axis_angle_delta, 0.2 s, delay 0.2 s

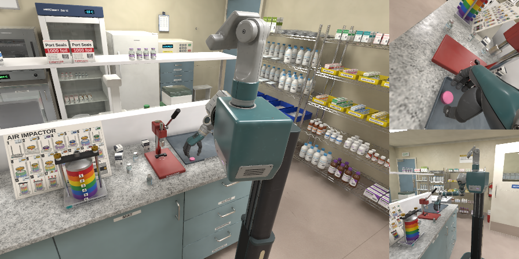R 90 -525 49, 0 1 -100, 98 22 0, 46, tips 15 17 124, 21 77 126, 4 77 125, -12 78 122, -27 80 109. Base. Camera 302 597 789, -17 -88 -45, -99 16 5

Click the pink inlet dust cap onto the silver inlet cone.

position: 0.2 0.0 -0.3; gripper: 4.5; thumb: 0.0 0.0 0.0; index: -0.1 0.0 -0.1; middle: 0.0 0.0 0.0; ring: 0.0 0.0 0.0; little: 0.0 -0.1 0.0
base: 0.0 0.0 0.0
